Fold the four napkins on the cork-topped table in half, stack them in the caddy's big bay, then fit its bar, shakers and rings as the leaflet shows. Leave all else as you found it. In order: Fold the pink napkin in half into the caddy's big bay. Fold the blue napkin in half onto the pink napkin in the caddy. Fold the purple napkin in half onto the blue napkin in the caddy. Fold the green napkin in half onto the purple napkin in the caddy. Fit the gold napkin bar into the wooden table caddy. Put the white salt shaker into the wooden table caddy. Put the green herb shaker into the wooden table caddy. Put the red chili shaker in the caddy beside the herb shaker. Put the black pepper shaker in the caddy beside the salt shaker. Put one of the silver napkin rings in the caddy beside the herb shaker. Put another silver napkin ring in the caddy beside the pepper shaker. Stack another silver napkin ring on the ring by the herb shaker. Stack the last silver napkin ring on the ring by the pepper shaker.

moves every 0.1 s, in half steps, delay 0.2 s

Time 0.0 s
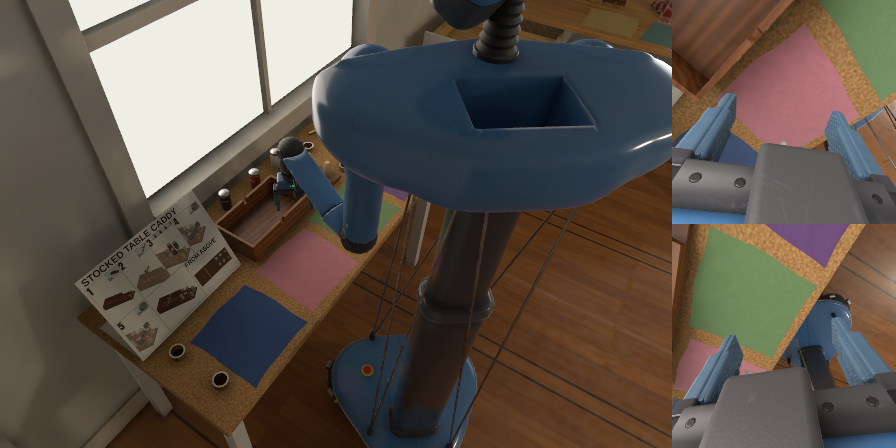C547 R541764572500600500600500507094e589726511 L467777522500600500600500507094e515742462

hold
B500500503
B501501510
B502503520
B504504530
B505505539
B505506547
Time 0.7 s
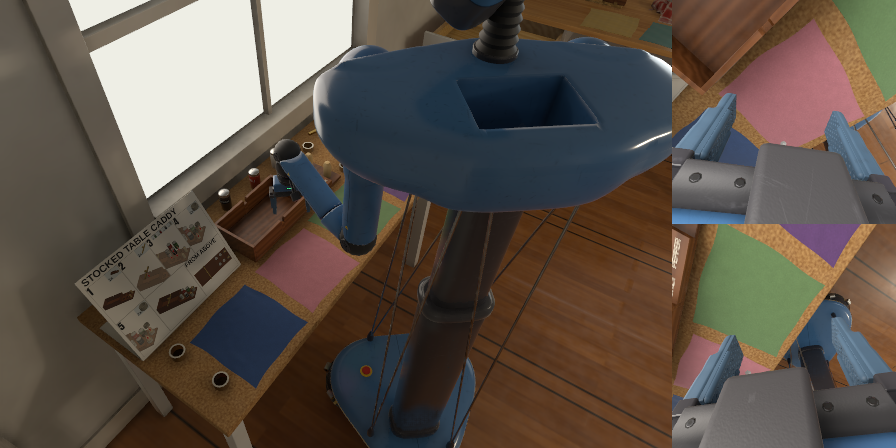C547 R535764571500600500599500511094e586726512 L463777517500600500599500511094e514742461

B505507555
B506508562
B507508568
B508509572
B508510575
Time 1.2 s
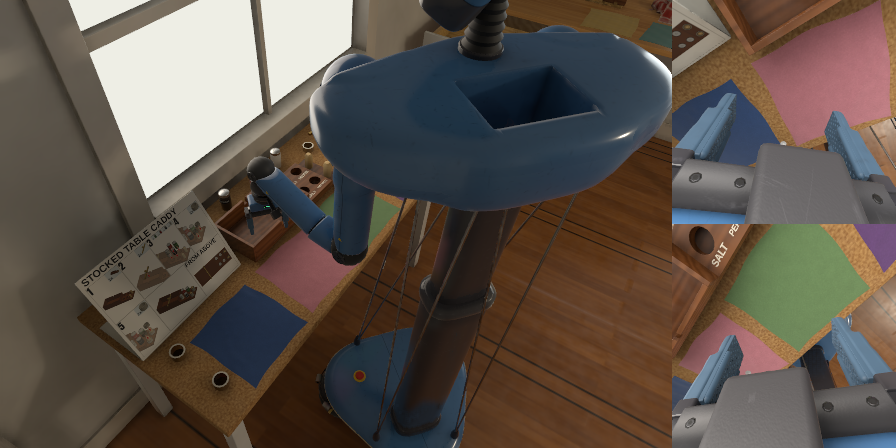C547 R505764563500600500595500532094e569726517 L446777497500600500595500532094e508742452

B508510577
B508509578
B508510577
B507510574
B507509572
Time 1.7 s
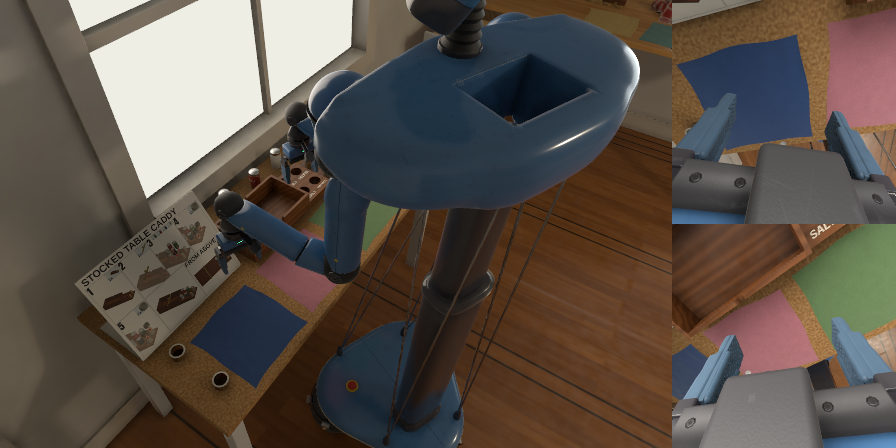C547 R467764543500600500581500558094e543726517 L431778462500600500581500558094e503742438

B507508567
B507508561
B506507554
B505505547
B504504538
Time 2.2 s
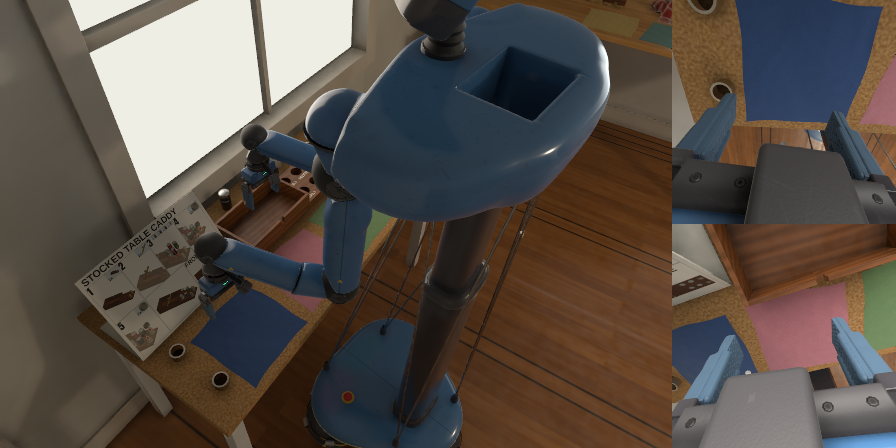C547 R441764516500600500564500577094e520726511 L426778428500600500564500577094e502742424

B503504528
B502503519
B501501509
hold
hold
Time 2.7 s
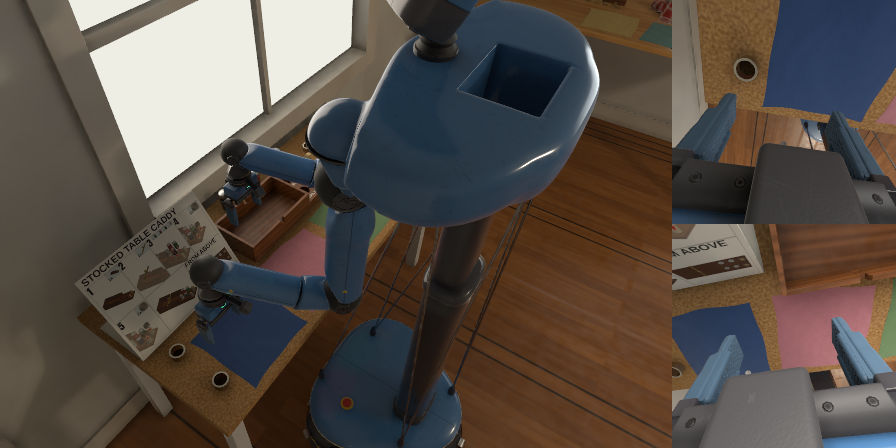C547 R431764502500600500554500584094e509726505 L427778413500600500554500584094e503742417

hold
hold
hold
R508506501500494500500 L505504509500494500500
R519514506500486500494 L511510520500486500494
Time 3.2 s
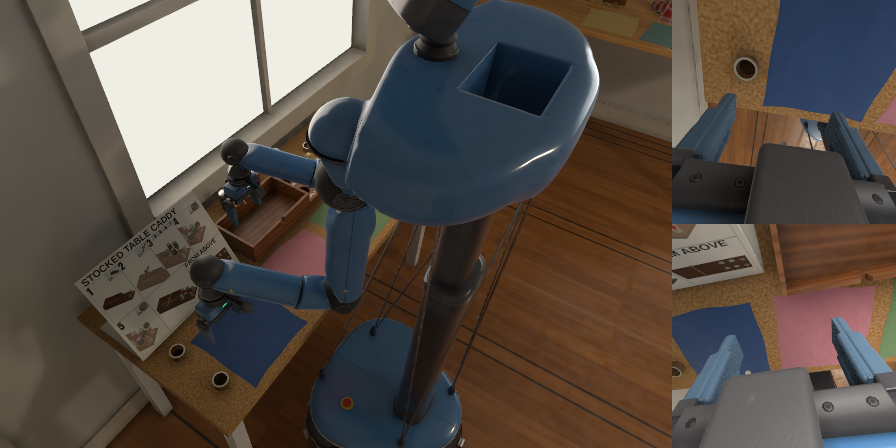C547 R432764503500600500554500584094e509726505 L427777414500600500554500584094e504742417

R533522509500478500500 L517516533500480500500
R541528510500474500490 L522520541500474500490
R545532512500470500500 L527522545500470500500
R545534512500468500487 L526522547500468500486
R545534512500468500500 L524524548502468501500
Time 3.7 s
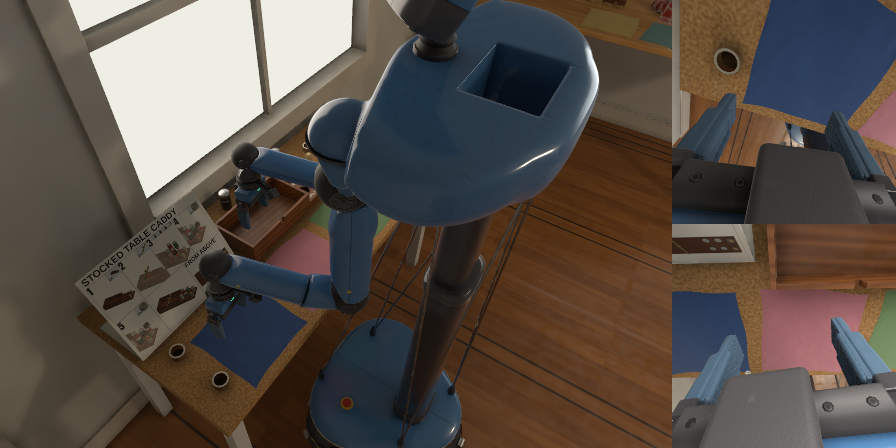C547 R439770505500600500538500593086e515730506 L431782422500600500538500592090e508742416

R545534512500468500496 L526524547502468501496
R545534512500468500500 L526524547502468501500
R547534512500468500495 L526524547500468500495
R547534512500468500500 L526524549500468500500
R546534510501470498496 L526524549503468499496
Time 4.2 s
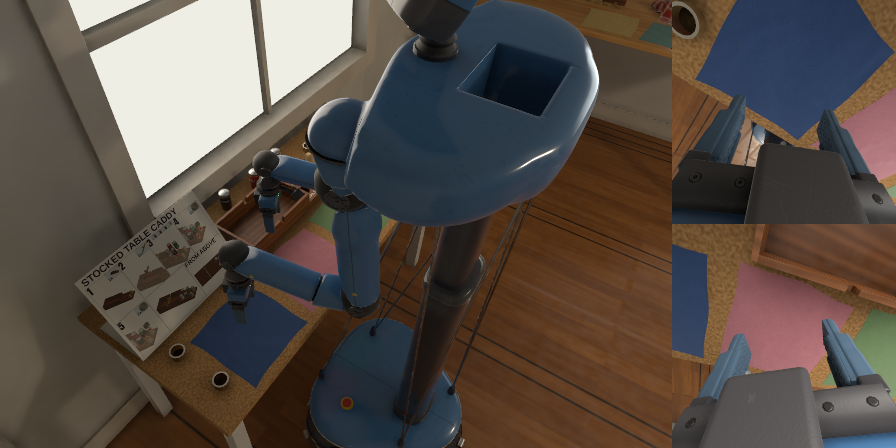C547 R452780508500600500507500600071e529737507 L439789435500600500508500600071e514742414

R546534510501470498500 L526524547503468499500
R545534512500468500496 L524522546502468501496
R547534512500468500500 L524524546500468500500
R547534512500468500496 L526524549500468500496
R545534512500468500500 L526522549502468501500
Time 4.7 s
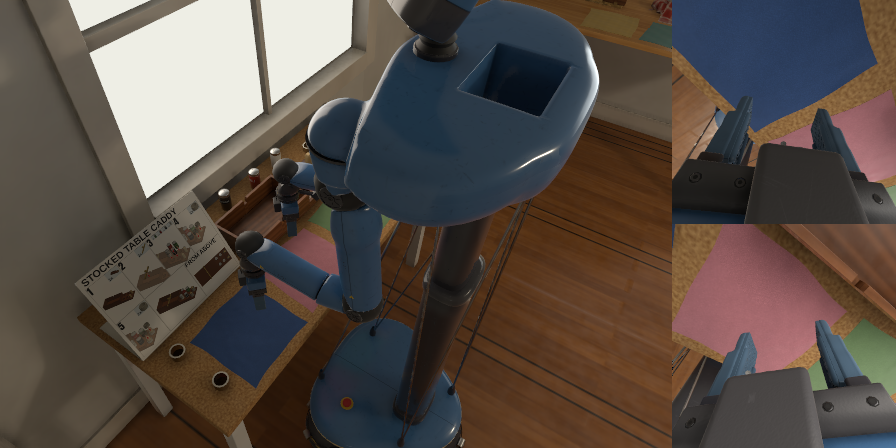C547 R466790512500600500473500596063e545741508 L446796450500600499473501596063e515741410

R545534512500468500495 L524522546502468501495
R545534512500468500500 L524524546503468499500
R541532510500468500496 L523522544503468499496
R539528509502468501500 L520520541500468500500
R537528510502470501496 L519520538500468500496
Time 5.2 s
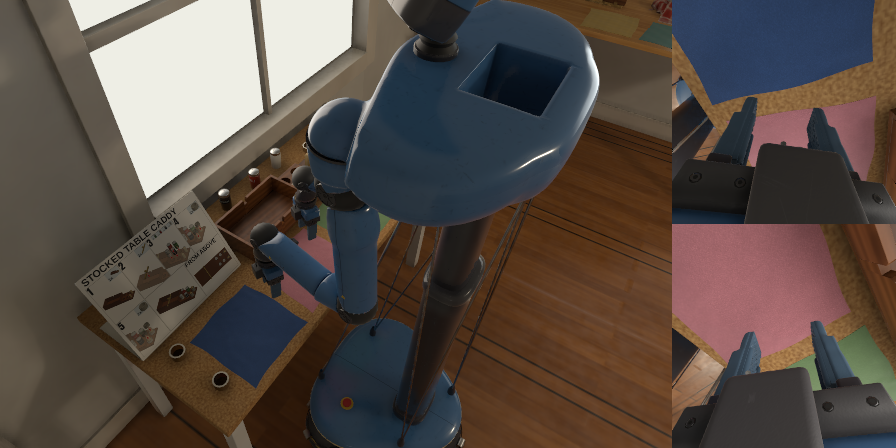C547 R477799515500600500447500585050e556742508 L453802462500600500448500585050e512742409

R531528508500470500500 L519520533503468499500
R529526507500468500500 L517518533503468499500
R531526508500474500500 L517520533500476500500
R529530507500484500500 L516524530500484500500
R526538506 L515530528
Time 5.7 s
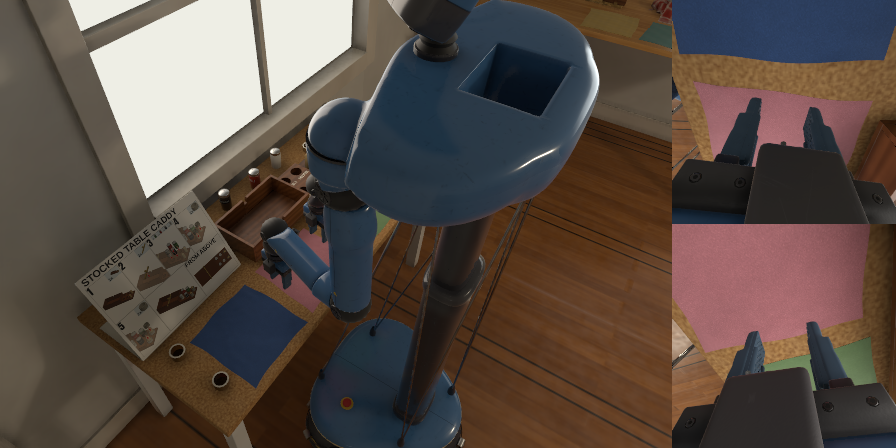C547 R487807517500600500424500565046e565742507 L458808472500600500424500566046e508742410

R522542504500498500497 L513538522502498501497
R514544503500500500497 L508542512500498500497
R504542501 L501540503
R500532500 L500532500
R500522500 L500522500502502501497
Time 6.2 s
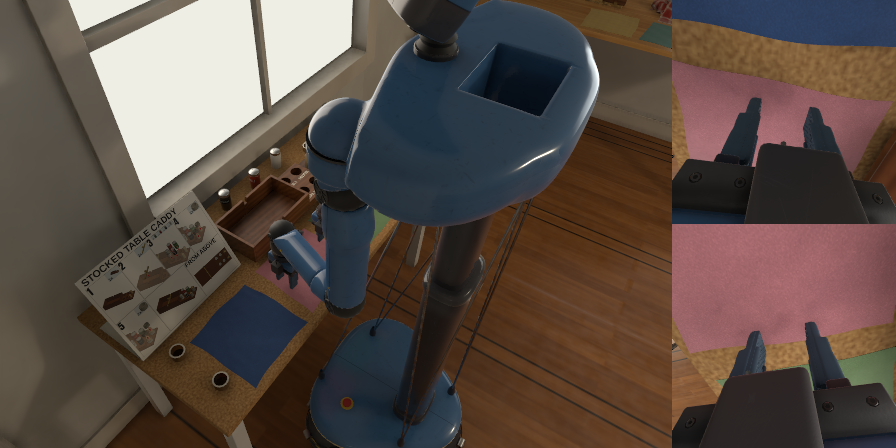C547 R492818519500600500421500561043e570742506 L461818478500600499421500561046e505742413

R500510500 L500510500
hold
hold
R501500498
hold
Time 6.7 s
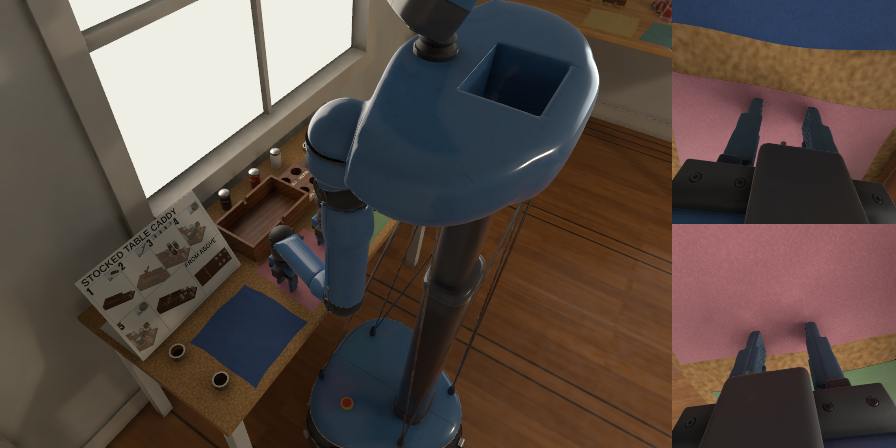C547 R492822519500600500421500561043e568742506 L461822478500600500421500562043e505742414

R500500500
hold
L500500500
hold
R500502500 L500502500
L500504500
R500502500 L500506500
R500504500 L500506500
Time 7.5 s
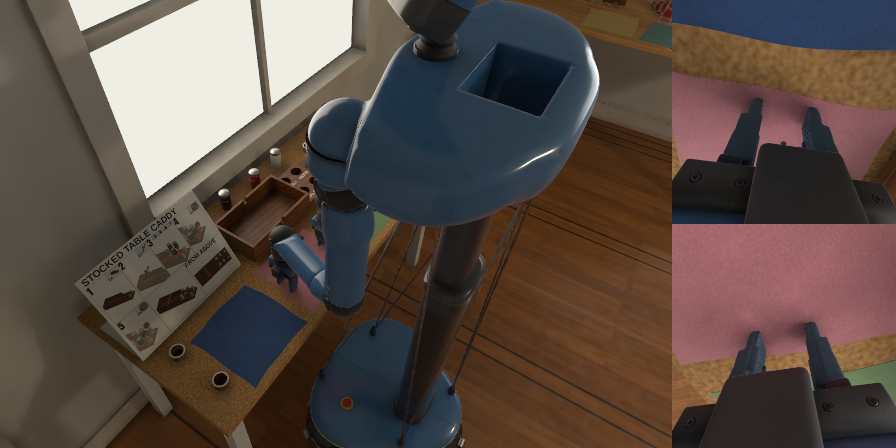C547 R492823519500600500421500561043e568742506 L461823478500600500421500562043e505742414

R500504500 L500504500
R500502500 L500506500
R500502500
hold
R500504500
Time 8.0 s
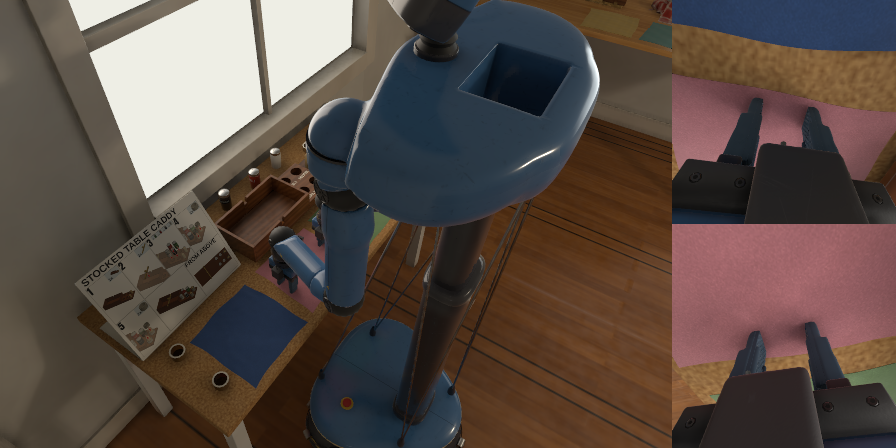C547 R492823519500600500421500561043e568742506 L461824478500600500421500562043e504742415

hold
L500504500
R500504500500500500494 L500504500500500500494
L500506500
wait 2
R500504500500500500493 L500504500501500498493
hold
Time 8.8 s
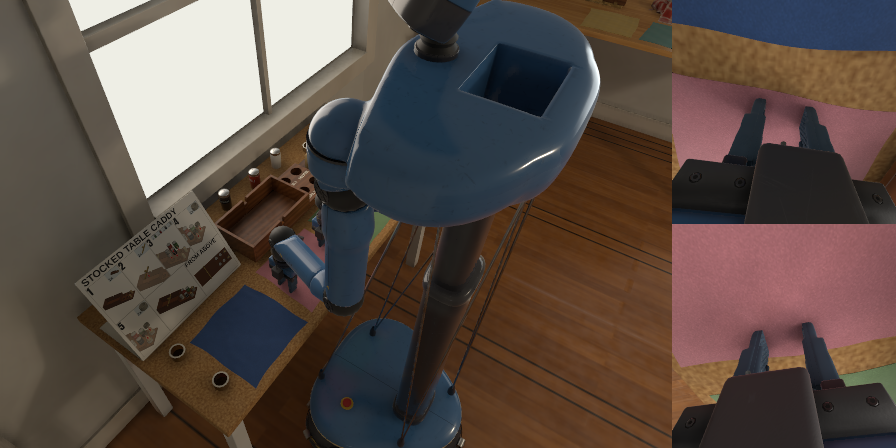C547 R492823518500600500421500561037e568742506 L461824478500600500421500562037e504742415

L501506498
hold
R500502500500500500494 L501506498500500500494
hold
R499504502
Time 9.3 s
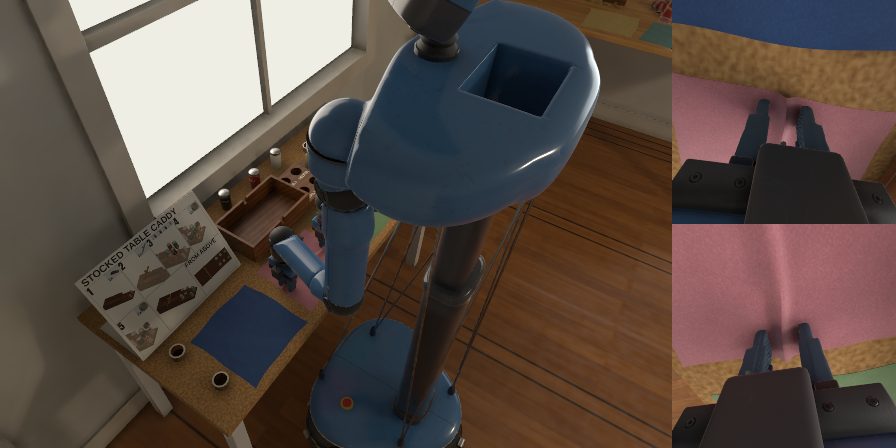C547 R492823518500600500421500561025e568742506 L461823478500600500421500561025e504742415

hold
R500504500500500500494 L501506498500500500494
hold
R499504502500500500493 L500506500500500500493
hold
R500504500500500500494 L500506500500500500494
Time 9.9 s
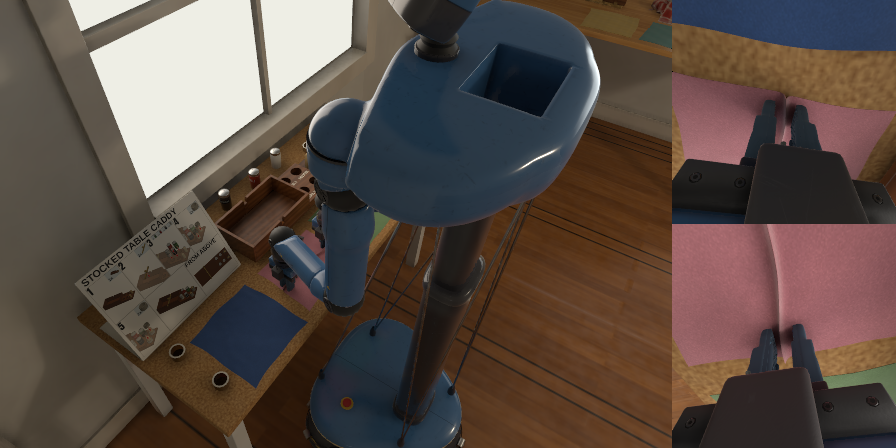C547 R492823518500600500421500561019e568742506 L461823478500600500421500561019e504742415

R500504500500500500494 L500506500500500500494
R499504502500500500495 L501506498501500498495
hold
L501506498
hold
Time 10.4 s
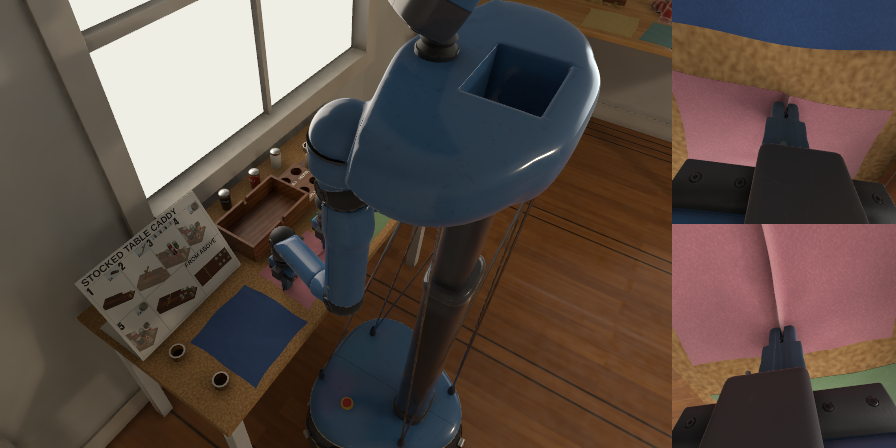C547 R492823518500600500421500561002e568742506 L461823478500600500421500561002e504742415

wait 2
R499496502 L501496498
R499486502 L501486498
R500472500 L500472500
R500462500 L500462500
R503456499 L500458500
R503456499 L500456500
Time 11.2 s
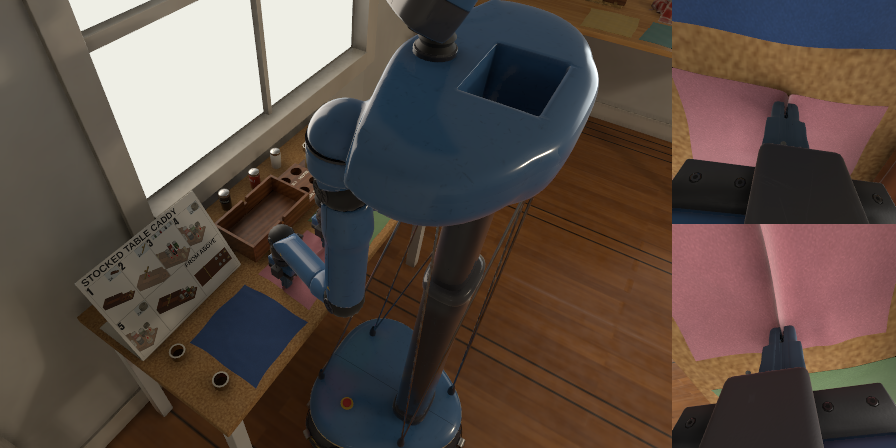C547 R492819519500600500421500561002e569742506 L461819478500600500421500561002e505742413

R500456500498500499500 L500456500
R499456502 L500456500
R500456500 L500456500
R500456500 L500456500
R499456502 L499456502497500501500
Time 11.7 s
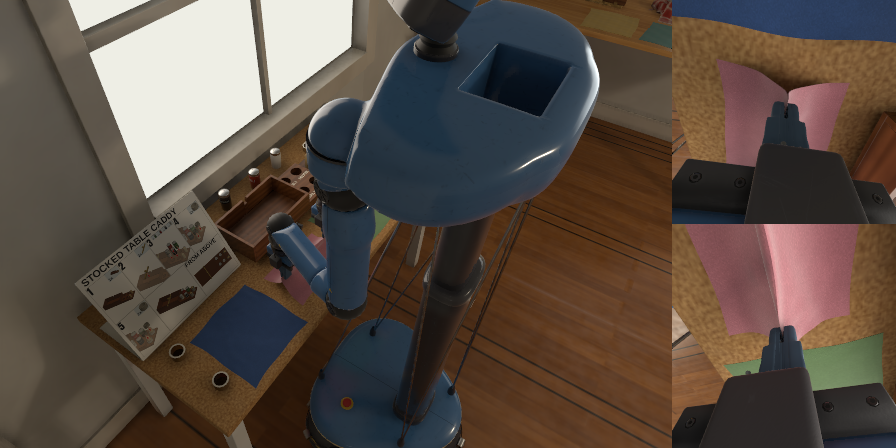C547 R492806519500600500421500561002e571742506 L461807478500600501421500561002e506742412

R498456506 L500456506
R497458514500498500500 L497458512
R494458519 L498460516500498500500
R491460527501498503500 L495460524502498501500
R489462532503496503500 L493460529501498503500
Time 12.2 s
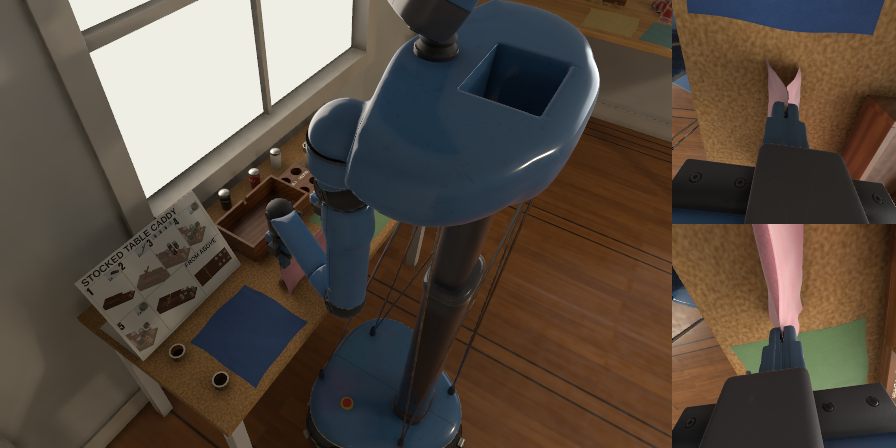C547 R492795520500600500421500561002e570742506 L461795479500600500421500561002e505742413

R489464539 L493464534501496503500
R488468540502496501500 L493468538503496503500
R488470540504496501500 L493468538503496503500
R487468542503496503500 L494468536501496503500
R487468542501496503500 L493468538502496501500
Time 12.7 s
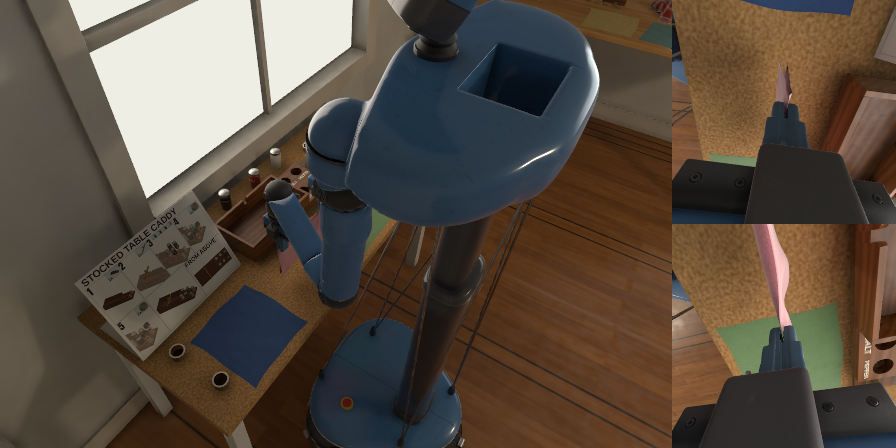C547 R489784531497600501419497558002e564742506 L459784489497600502419497559002e500742422

R488470540501496503500 L492470536502496501500
R487472538504496501500 L493472534501496503500
R489474532504498501500 L494474530501496503500
R494480526502498501500 L497480525
R495486517 L498486516502500501500
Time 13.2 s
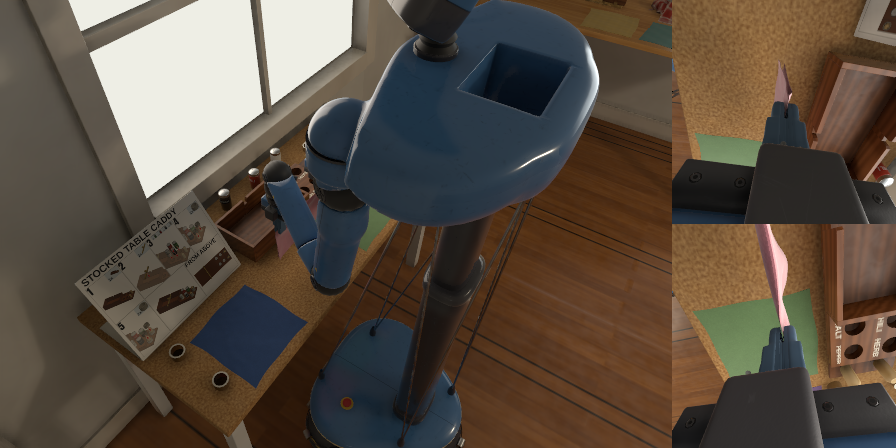C547 R485776541495600503417494555002e558742509 L457776498495600502417495556002e496741429

R499492508 L499492508
R499496502
hold
hold
hold
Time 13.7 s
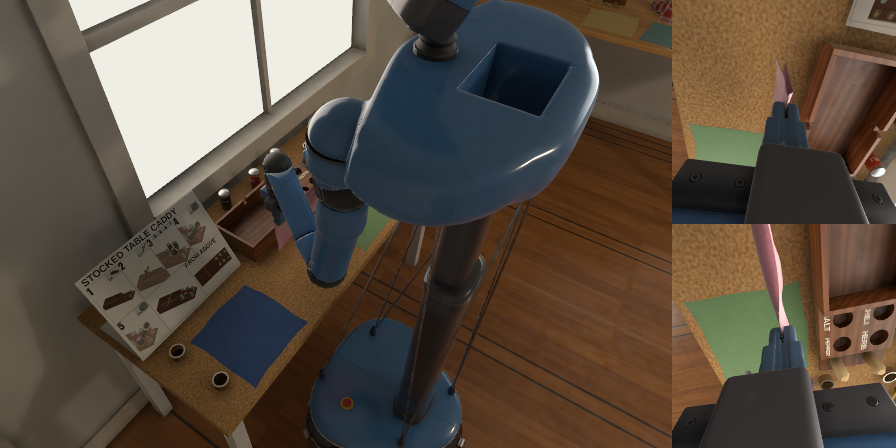C547 R484773545495600503416494554002e555742510 L456773502495600503417494555002e494741433

hold
hold
hold
hold
hold
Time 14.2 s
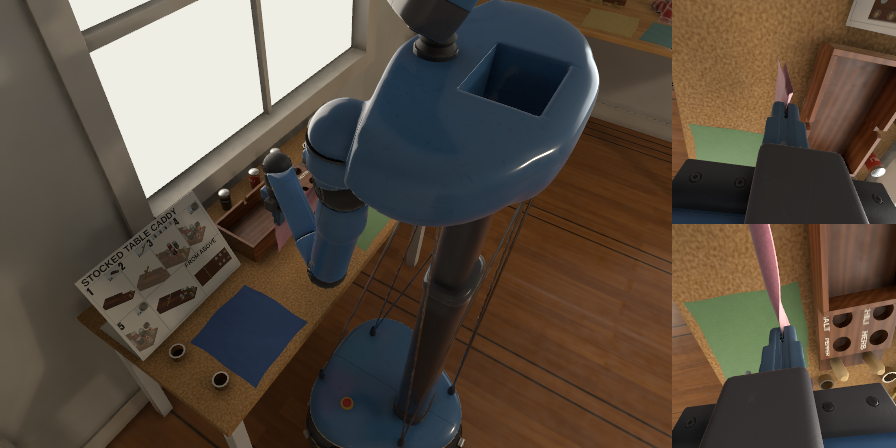C547 R484773545495600503416494554002e555742510 L456773502495600503417494555002e494741433

hold
hold
hold
R491500507501500503500 L490498504501498503500
R480500513 L478498513
R466498521 L465498523
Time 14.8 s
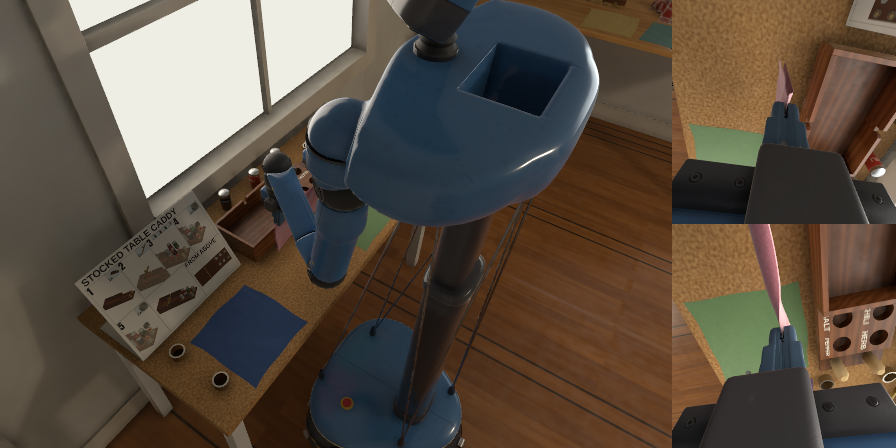C547 R484773545494600503416493554002e555742510 L456773502495600503417494555002e494741433

R457498528502500501500 L456498530501500503500
R451498532501500503500 L451498532
R450498534503500503500 L449498531501500503500
R450498534503500503500 L451498532503500503500
R451500532 L451498532
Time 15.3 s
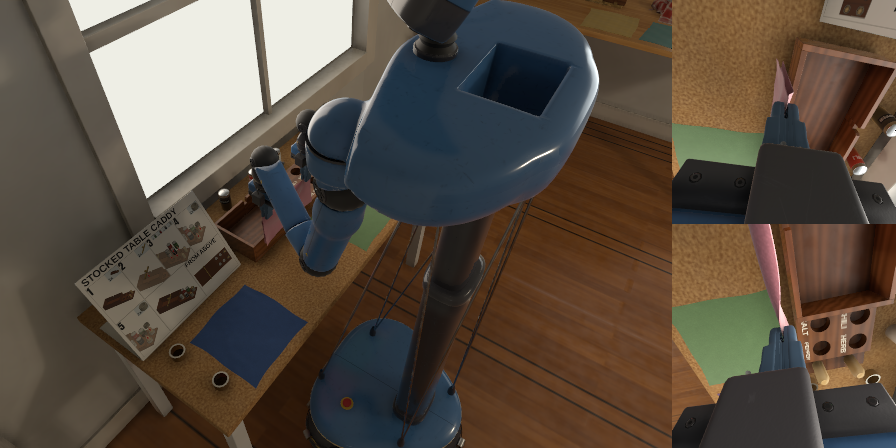C547 R473773552493600504417491554002e546741515 L445773509493600504416492554002e489738440

R453504531501500503500 L451502532501500503500
R453508531503500503500 L451508530503500503500
R453512531 L454514529
R456516530501500503500 L456518530501500503500
R457520528501500503500 L457520528501500503500
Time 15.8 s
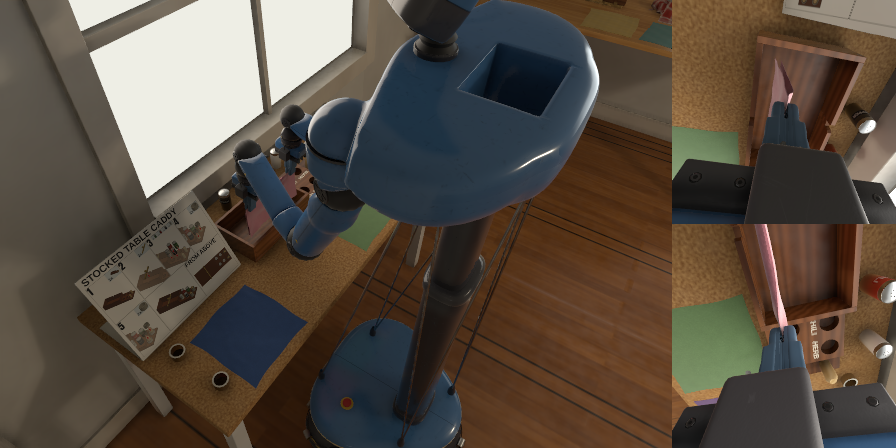C547 R459774561491599506417489554002e534737521 L431774518491599506417489554002e481733449

R459524527503500503500 L459522527503500503500
R459524527 L459524527
R459522527501500503500 L459524527501500503500
R459522527501500503500 L459524527501500503500
R462524526503500503500 L460524525
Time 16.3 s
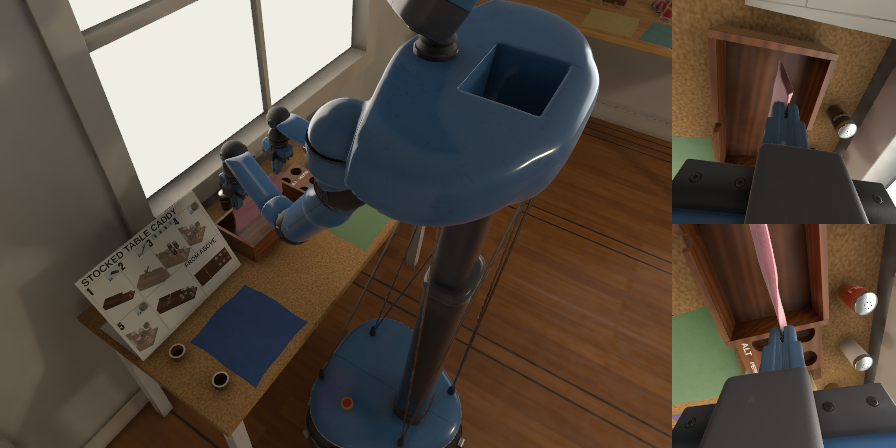C547 R447781569489599507417487554002e524732527 L419781526489599507417488554002e473728457

R468522521 L468522521501500503500
R476520516 L476520516
R485520511 L483520510502500501500
R489522506 L489522506
R495524502 L497524503
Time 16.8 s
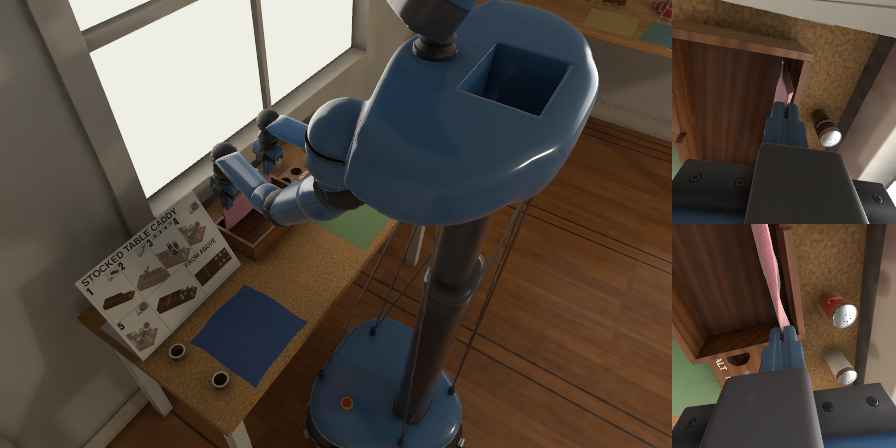C547 R438787575488599508417486554002e516726532 L409787532488599507417486554002e466719465

R503524499500500500500 L503522499
R511520494 L511520494
R517514490498500499500 L518516488498500499500
R520512489 L520512487
R520512489499500497500 L518510488501500498500
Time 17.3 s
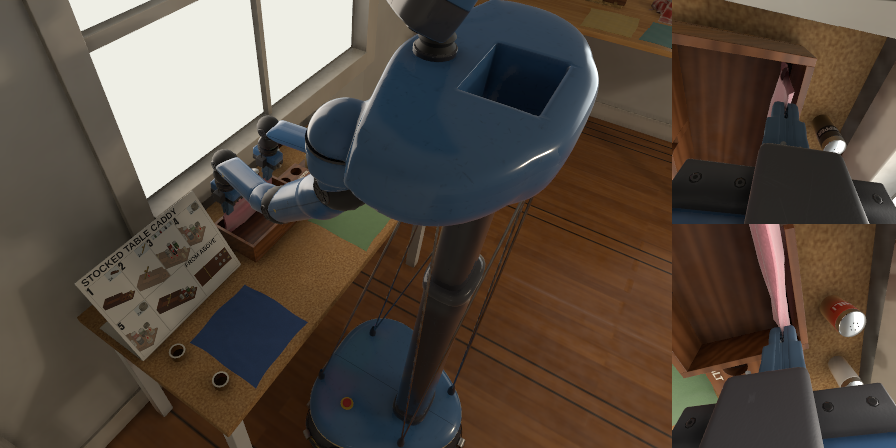C547 R438794575488599508417486554002e515725533 L410794532488599507417486554002e465718466

R520516487 L519516486499500497500
R519518486499500497500 L518518488497500497500
R519520486497500497500 L520520487497500497500
R517518490497500497500 L518520488497500497500
R511512494499500497500 L509512493
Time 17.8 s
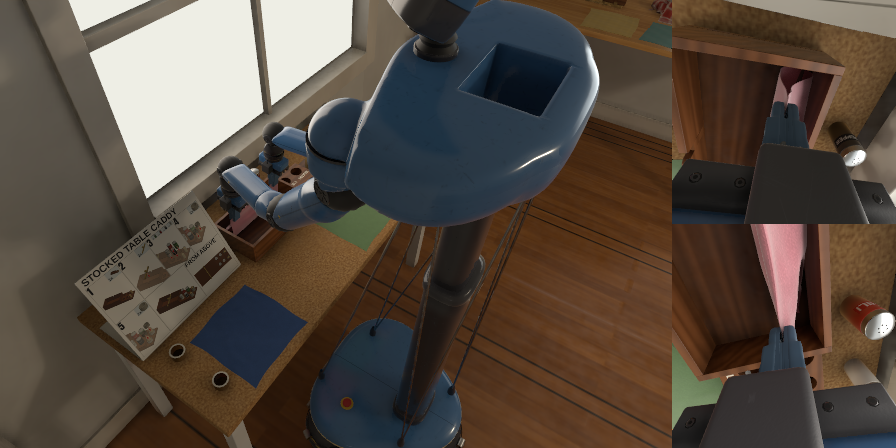C547 R443798571490599506417489555002e519728530 L415798528491599506417489554002e468721463

L503502497
hold
hold
hold
hold
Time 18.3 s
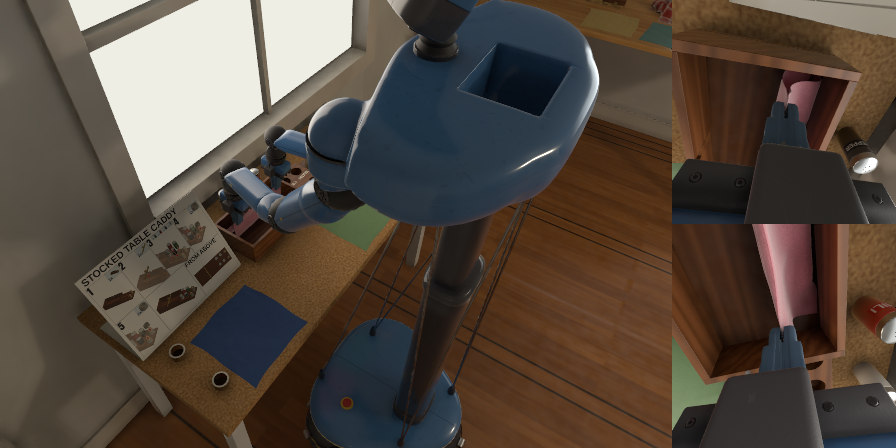C547 R445800570492600505417490555002e520729530 L417800527492600505417491554002e469723462

hold
hold
R510508496499500497500 L510510497501500498500
R520518489498498495500 L518520492500500496500
R520520487 L520522489497500497500
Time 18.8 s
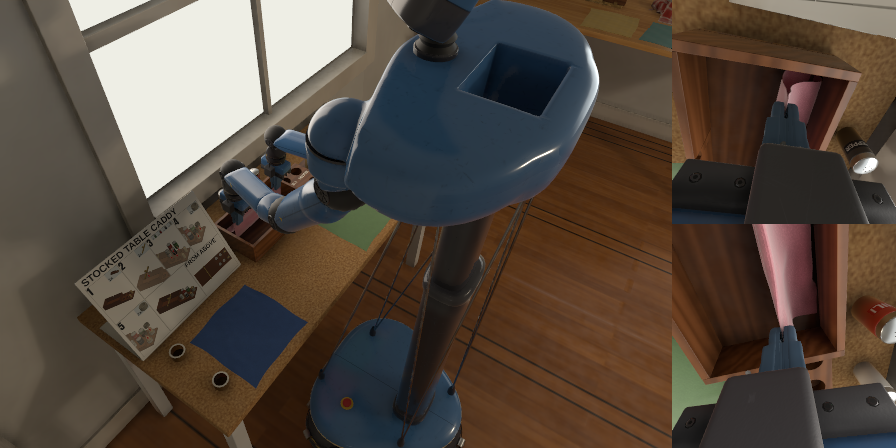C547 R445801570492600505417490555002e520729530 L417801527492600505417491554002e469723462

R519520486497500497500 L520520489497500497500
R518520488 L520520489
R517520490499500497500 L517518490499500497500
R515520489499500497500 L514518491
R514518491499500497500 L514520491499500497500
